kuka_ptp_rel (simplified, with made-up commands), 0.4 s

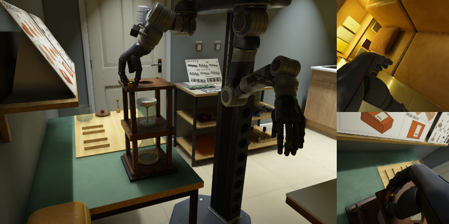R joints -27 94 -98 40 67 -110 122, 528 100 385, 0 -1 -100, 49 -87 1, 21, tips 14 28 124, 24 64 126, 6 64 126, -11 43 56, -23 42 51. L joints 83 -6 -7 123 17 -84 -27, 223 482 236, 0 0 -100, -70 -72 0, 96, tips 15 12 123, 21 -106 124, 4 -106 125, -13 -107 122, -28 -104 102. Torso joints 765. Base. Camera 853 857 547, -51 -80 -32, -85 53 0

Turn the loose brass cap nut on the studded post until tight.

R: PTP_REL {A1 13.92, A2 3.39, A3 -0.81, A4 25.81, A5 -3.40, A6 15.38, A7 -18.81}
R: GRIP(33.6)
R: SET_thumb({thumb_x 0.7, thumb_y -5.5, thumb_z 0.2})
R: SET_index({index_x 0.1, index_y 7.4, index_z 0.1})
R: SET_middle({middle_x 0.0, middle_y 7.1, middle_z 0.3})
R: SET_ring({ring_x 0.6, ring_y -2.8, ring_z 5.0})
R: SET_little({little_x 0.2, little_y -1.9, little_z 5.0})
L: PTP_REL {A1 0.00, A2 -0.10, A3 0.00, A4 0.01, A5 -0.01, A6 0.10, A7 -0.04}
